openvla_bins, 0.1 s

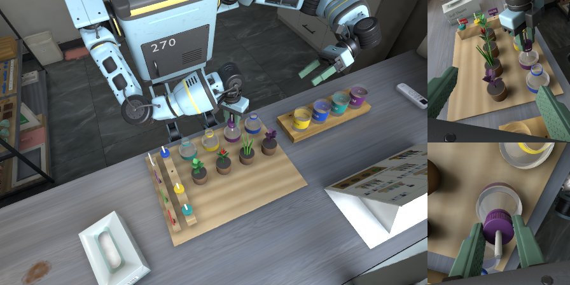R 69 -82 963, 7 59 81, -83 -41 37, 32. L 309 -212 826, -78 59 22, -10 -45 89, 90. Base. Camera 841, -7 -58 -81

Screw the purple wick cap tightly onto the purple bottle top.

128 128 128 131 152 161 64 128 128 128 128 128 128 209 128 128 128
